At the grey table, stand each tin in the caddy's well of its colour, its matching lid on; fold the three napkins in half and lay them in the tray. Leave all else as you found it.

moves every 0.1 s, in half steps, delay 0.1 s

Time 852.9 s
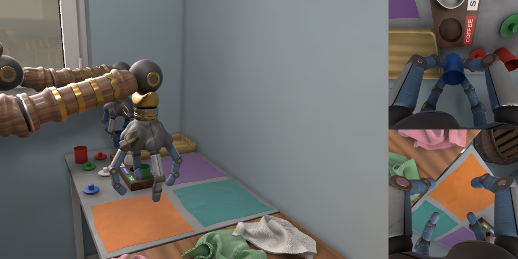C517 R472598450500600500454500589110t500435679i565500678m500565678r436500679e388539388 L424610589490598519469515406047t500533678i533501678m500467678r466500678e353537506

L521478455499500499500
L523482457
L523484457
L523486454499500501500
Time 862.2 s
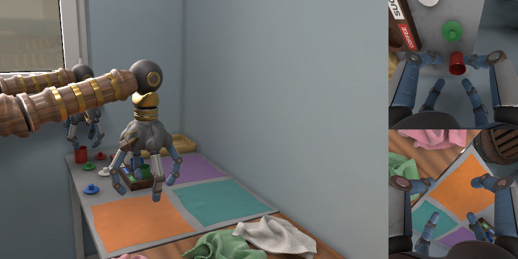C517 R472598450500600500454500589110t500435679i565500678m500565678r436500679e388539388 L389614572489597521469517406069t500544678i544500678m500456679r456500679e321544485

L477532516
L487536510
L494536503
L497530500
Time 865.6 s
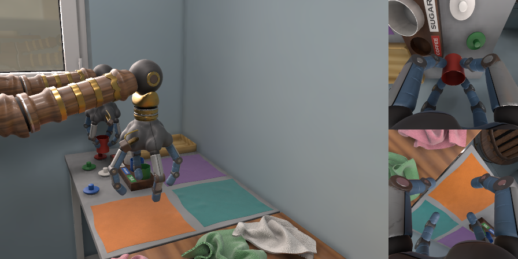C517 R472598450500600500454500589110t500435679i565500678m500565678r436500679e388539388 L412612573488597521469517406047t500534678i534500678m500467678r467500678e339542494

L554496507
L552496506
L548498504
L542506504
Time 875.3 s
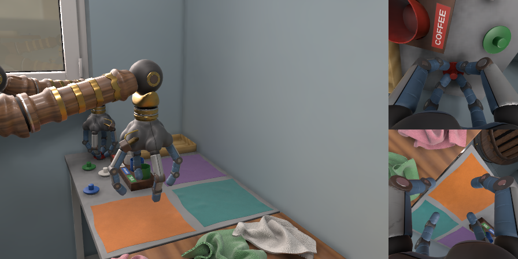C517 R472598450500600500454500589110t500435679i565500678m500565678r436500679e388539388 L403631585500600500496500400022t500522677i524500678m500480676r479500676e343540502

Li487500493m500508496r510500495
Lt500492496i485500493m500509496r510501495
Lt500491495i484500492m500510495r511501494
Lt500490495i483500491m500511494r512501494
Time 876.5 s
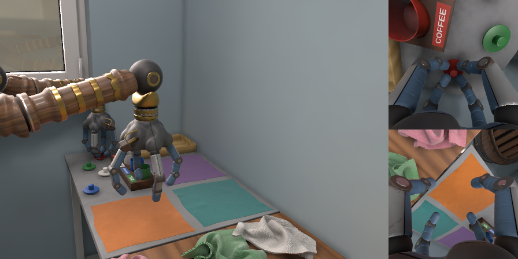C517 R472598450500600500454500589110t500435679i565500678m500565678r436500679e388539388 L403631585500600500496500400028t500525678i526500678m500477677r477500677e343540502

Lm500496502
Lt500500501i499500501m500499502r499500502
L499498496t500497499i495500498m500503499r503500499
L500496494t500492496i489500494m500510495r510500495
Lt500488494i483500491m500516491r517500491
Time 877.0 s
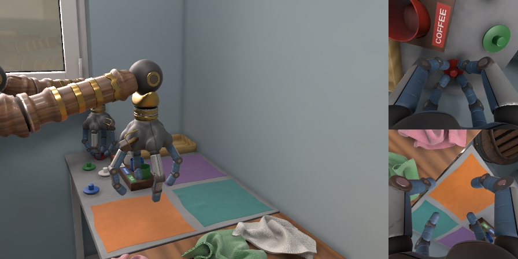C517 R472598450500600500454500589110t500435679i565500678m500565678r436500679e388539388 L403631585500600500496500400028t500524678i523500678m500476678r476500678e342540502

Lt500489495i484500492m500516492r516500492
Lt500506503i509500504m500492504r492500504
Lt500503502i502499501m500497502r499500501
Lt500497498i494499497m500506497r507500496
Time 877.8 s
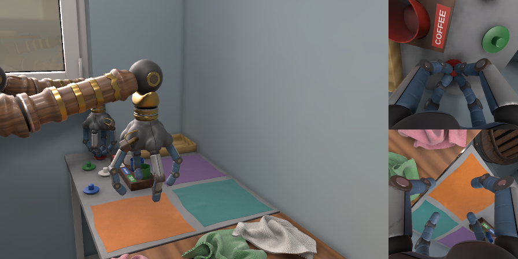C517 R472598450500600500454500589110t500435679i565500678m500565678r436500679e388539388 L403630585500600500496500400012t500517675i516500674m500485674r484501674e342540502

hold
L499494496
L499492496
L500490494
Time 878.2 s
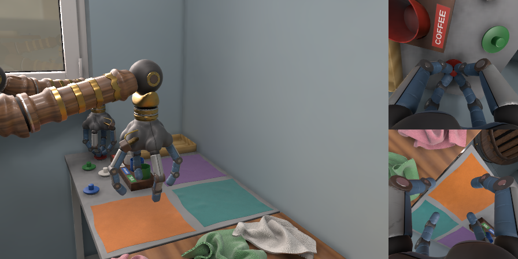C517 R472598450500600500454500589110t500435679i565500678m500565678r436500679e388539388 L403630585500600500496500400012t500517675i516500674m500485674r484501674e342541501

L502488493
hold
L500496497i489499494
L500496497
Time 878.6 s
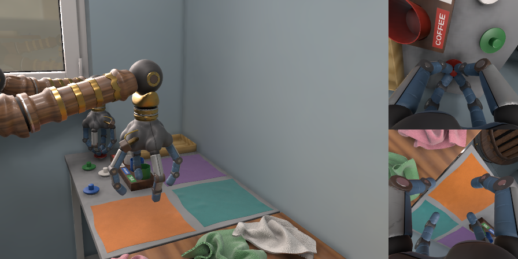C517 R472598450500600500454500589110t500435679i565500678m500565678r436500679e388539388 L403629584500600500496500400012t500517675i516500674m500485674r484501674e342541501

hold
hold
L502492493
L503486486
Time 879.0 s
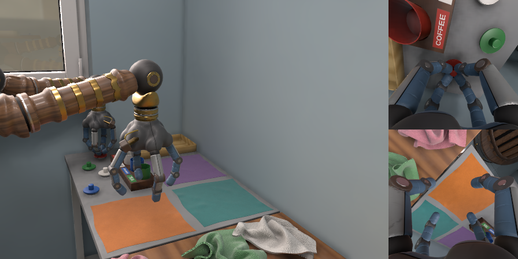C517 R472598450500600500454500589110t500435679i565500678m500565678r436500679e388539388 L403628584500600500496500400012t500517675i516500674m500485674r484501674e342541501

L506478478m500510494
L509472475
L512466475
L512462475
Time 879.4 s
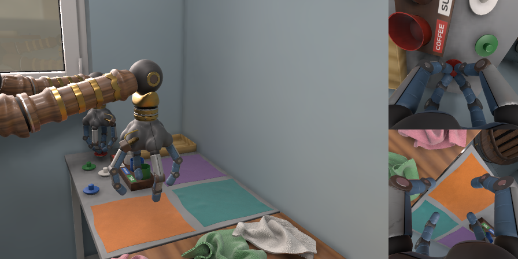C517 R472598450500600500454500589110t500435679i565500678m500565678r436500679e388539388 L405623579500600500496500400012t500517675i516500674m500485674r484501674e340542498

L518458478
L522458479
L523464484
L524472485
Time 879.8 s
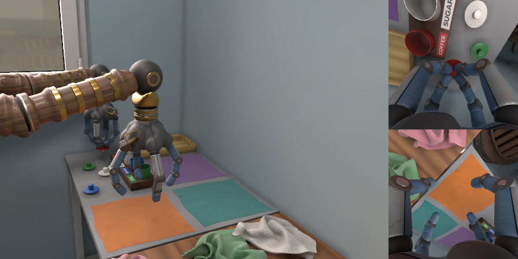C517 R472598450500600500454500589110t500435679i565500678m500565678r436500679e388539388 L409615575500600500496500400012t500517675i516500674m500485674r484501674e339542497

L530476491
L537482495
L541486497
L545488501
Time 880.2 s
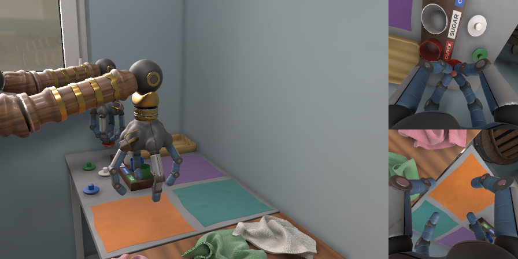C517 R472598450500600500454500589110t500435679i565500678m500565678r436500679e388539388 L417610573500600500496500400012t500517675i516500674m500485674r484501674e345540499

L545492504
L545494507
L539502507
L531508507
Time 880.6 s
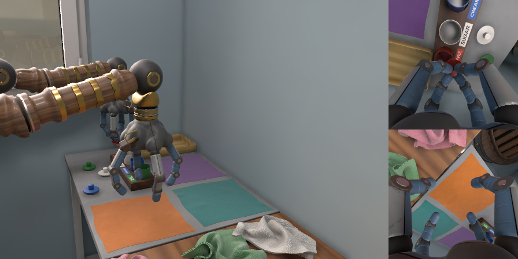C517 R472598450500600500454500589110t500435679i565500678m500565678r436500679e388539388 L428609575499600500496500400012t500517675i516500674m500485674r484501674e353538503

L521510505
L513508502
L506502500
hold
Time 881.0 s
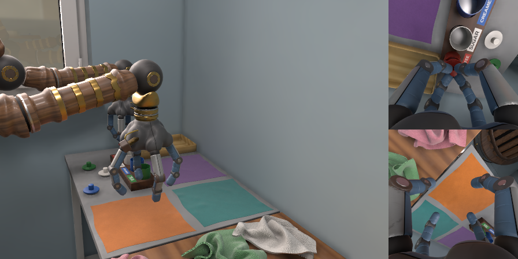C517 R472598450500600500454500589110t500435679i565500678m500565678r436500679e388539388 L432612577499600500496500400012t500517675i516500674m500485674r484501674e356536505

hold
L499500499
hold
L497500497
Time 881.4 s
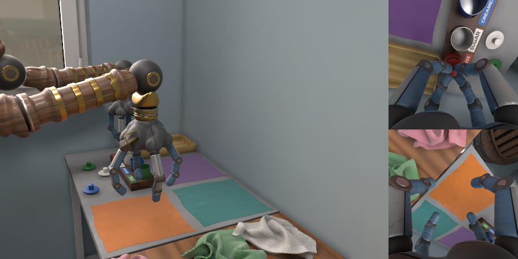C517 R472598450500600500454500589110t500435679i565500678m500565678r436500679e388539388 L432612577500600500496500400012t500517675i516500674m500485674r484501674e356536505

L499502496
Lr512499494
L499500499
L497500497
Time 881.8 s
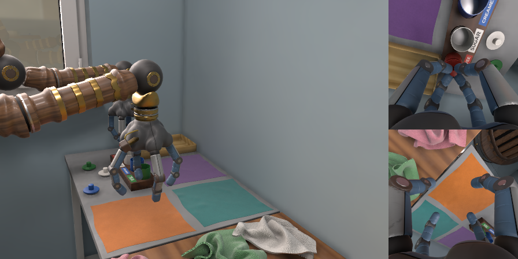C517 R472598450500600500454500589110t500435679i565500678m500565678r436500679e388539388 L432613577500600500496500400012t500517675i516500674m500485674r484501675e356536505

L497502497
hold
L499502499
hold
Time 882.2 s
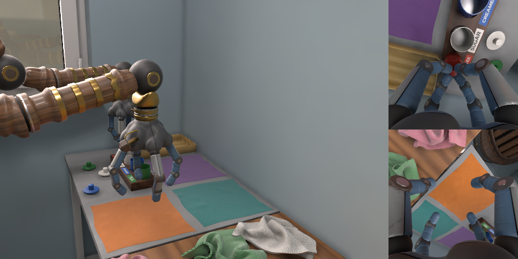C517 R472598450500600500454500589110t500435679i565500678m500565678r436500679e388539388 L432614577500600500496500400012t500517675i516500674m500485674r484500675e356536505

L500504497
L500506497
hold
L497504497
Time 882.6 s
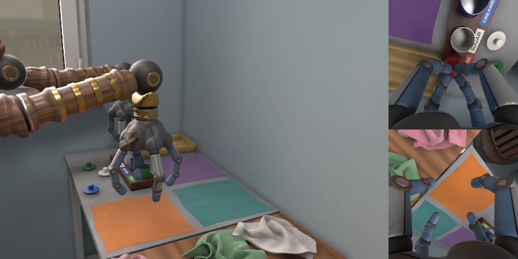C517 R472598450500600500454500589110t500435679i565500678m500565678r436500679e388539388 L432614577500600500496500400012t500517675i516500674m500485674r484500675e356536505

Lr512499493
hold
Lt500495497
hold
L497506497
L497508497
L497508497
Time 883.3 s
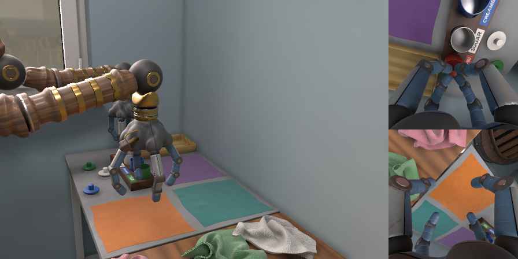C517 R472598450500600500454500589110t500435679i565500678m500565678r436500679e388539388 L432615577500600500496500400012t500517675i516500674m500485674r485500674e356536505

L499508499i488499494
Lm499509495
hold
hold
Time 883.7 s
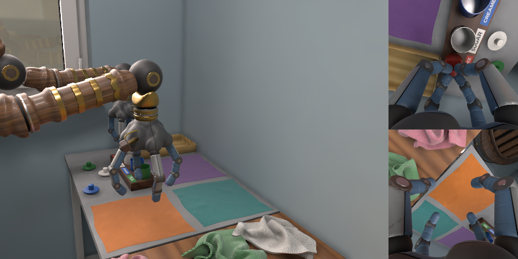C517 R472598450500600500454500589110t500435679i565500678m500565678r436500679e388539388 L432615577500600500496500400012t500517675i516500674m500485674r484500674e356536505

L497508497
hold
L497508497
L497508497
Lm500509495
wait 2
L497504497
L497500497
L497496497
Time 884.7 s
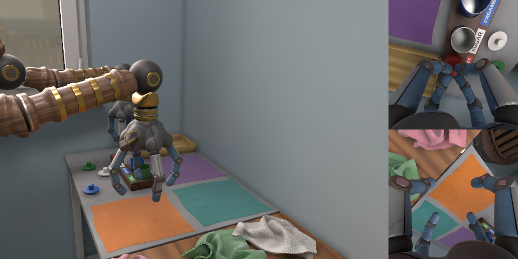C517 R472598450500600500454500589110t500435679i565500678m500565678r436500679e388539388 L432615577500600500496500400012t500517675i516500675m500485674r484500674e356536505

L497494497i488499493r512500493
L499492496
hold
L499494499
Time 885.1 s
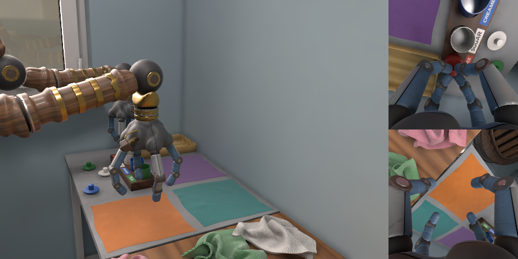C517 R472598450500600500454500589110t500435679i565500678m500565678r436500679e388539388 L432614576500600500496500400012t500517675i516500675m500485674r484501675e356536505

L499496499
Lt500495498
hold
hold
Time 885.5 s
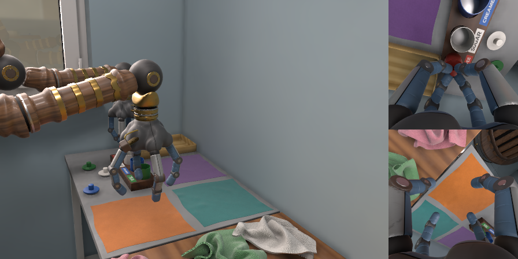C517 R472598450500600500454500589110t500435679i565500678m500565678r436500679e388539388 L432614577500600500496500400012t500517675i516500675m500485674r484501675e356536505

Lt500495497
hold
L499494499
L499490499
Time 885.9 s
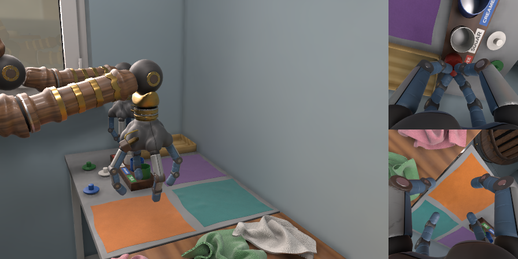C517 R472598450500600500454500589110t500435679i565500678m500565678r436500679e388539388 L432614577500600500496500400012t500517675i516500675m500485674r484501675e356536505

L500488497
L499490496
hold
hold
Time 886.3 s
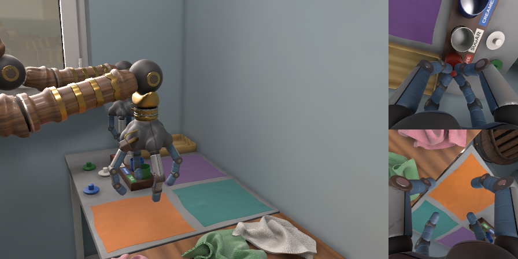C517 R472598450500600500454500589110t500435679i565500678m500565678r436500679e388539388 L432613577500600500496500400012t500517675i516500675m500485674r484501675e356536505

hold
L499500499
L497504497
L497508497
L497510497
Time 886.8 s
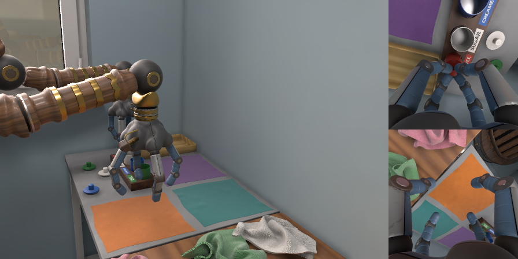C517 R472598450500600500454500589110t500435679i565500678m500565678r436500679e388539388 L432614576500600500496500400012t500517675i516500675m500485674r484501675e356536505

L499508499
L500506497r512499492
L500508497
L499512496
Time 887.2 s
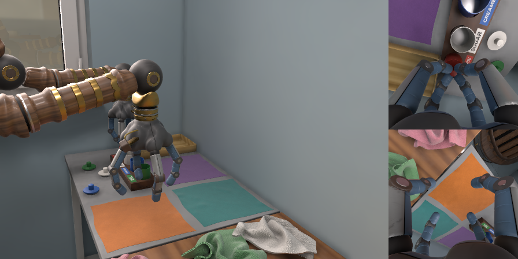C517 R472598450500600500454500589110t500435679i565500678m500565678r436500679e388539388 L432615577500600500496500400012t500517675i516500674m500485674r484500674e356536505

L499514496
L499514496r513499493
L497514497
hold
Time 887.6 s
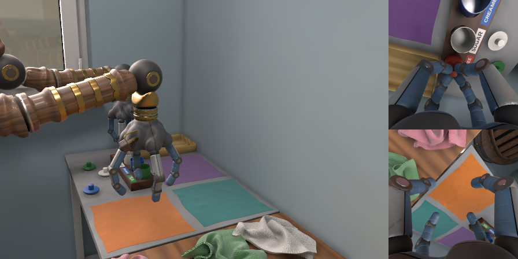C517 R472598450500600500454500589110t500435679i565500678m500565678r436500679e388539388 L432616577500600500496500400012t500517675i515500674m500485674r484500674e356536506

hold
hold
L497504494
L497498494t500496498i492500496m500506497r510500495
L499496496t500499500i497500499m500502499r504500499
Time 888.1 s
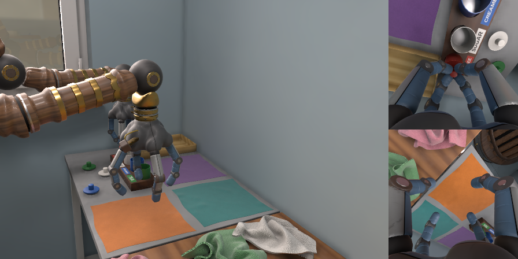C517 R472599450500600500454500589110t500435679i565500678m500565678r436500679e388539388 L432616577500600500496500400012t500517675i515500674m500485674r484500674e356536505

Lt500501500i500500499m500500499r500500499
L497494497i501500500m500499500r499500500
L497490497t500499499i499500499m500501499r501500499
L499490499t500500499i499500499m500501499r501500499
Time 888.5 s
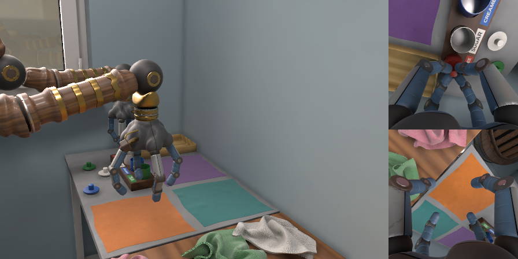C517 R472598450500600500454500589110t500435679i565500678m500565678r436500679e388539388 L432615576500600500496500400016t500519676i517500675m500483674r482500675e356536505

L500492497t500502500i501500500m500498500r499500500
L500492497i502500500r498500500
Li502500499r498500499
Lt500503501i504500501m500496501r497500501
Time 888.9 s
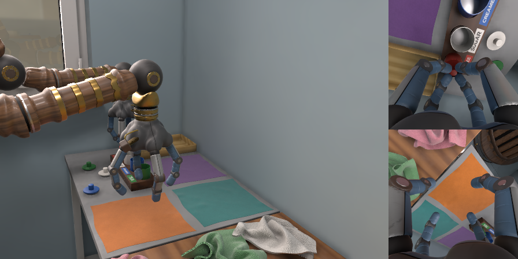C517 R472598450500600500454500589110t500435679i565500678m500565678r436500679e388539388 L432614576500600500496500400019t500520676i518500674m500482674r481500674e356536505

Lt500505502i506500503m500494503r495500503
Lt500505502i507500504m500493503r494500504
L499490499t500504502i506500503m500494503r495500503
L499480499i504500502
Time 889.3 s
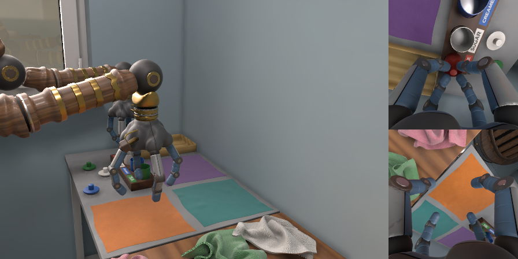C517 R472598450500600500454500589110t500435679i565500678m500565678r436500679e388539388 L432614576500600500496500400030t500525678i524500677m500476677r475500677e356536505

L497474497t500502501r498500501
L496472493
L491478479
L486486464
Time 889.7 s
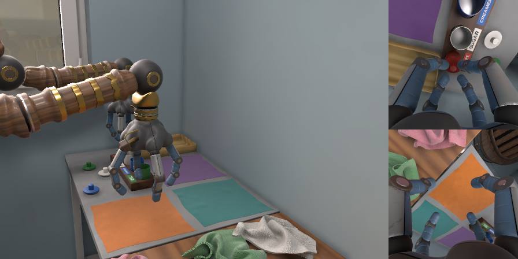C517 R472598450500600500454500589110t500435679i565500678m500565678r436500679e388539388 L432608576500600500496500400034t500527679i527500678m500473678r473500679e354537504

L481492457500502500500
L480496456500504500500i501500500
L480500456500508500500
L481504457500512500500
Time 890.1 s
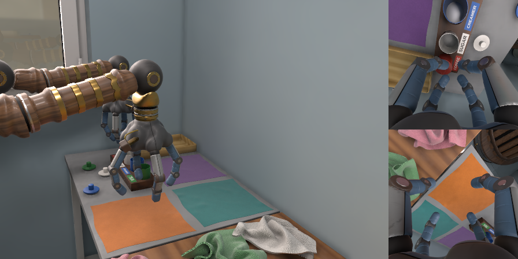C517 R472598450500600500454500589110t500435679i565500678m500565678r436500679e388539388 L428607566500600500493500400034t500527679i527500679m500473678r473500679e347540498

L481508457500514500500
L482510454499514501500
L482510454499514501500
L480514458500512500500
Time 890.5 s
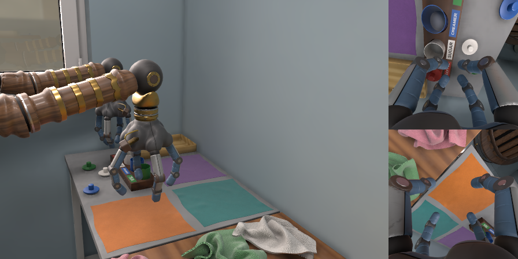C517 R472598450500600500454500589110t500435679i565500678m500565678r436500679e388539388 L424609557500600500483500401034t500528679i528500679m500473678r473500679e340542493

L481516463500512500500
L485516467500514500500
L490518471500512500500
L489522477499508499500
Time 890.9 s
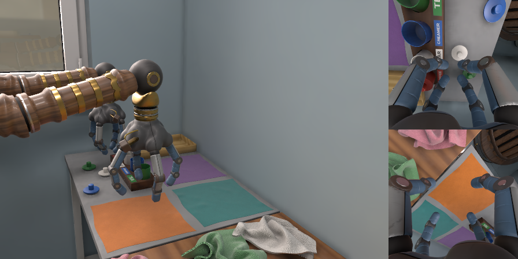C517 R472598450500600500454500589110t500435679i565500678m500565678r436500679e388539388 L420613549500600501473500404034t500528679i528500679m500473678r473500679e334543490

L491530481499504499500
L492534483500502500500
L493538487
L495542491
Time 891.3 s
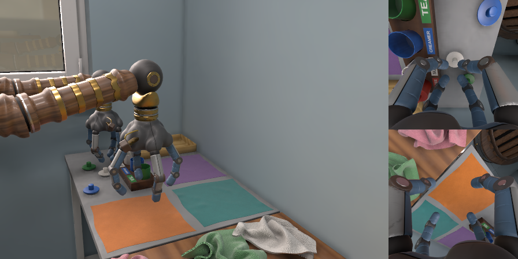C517 R472598450500600500454500589110t500435679i565500678m500565678r436500679e388539388 L419621545500600500470500405034t500528679i528500679m500473678r473500679e331543489

L497538494i499500500
L500532497
L499524499
L499514499
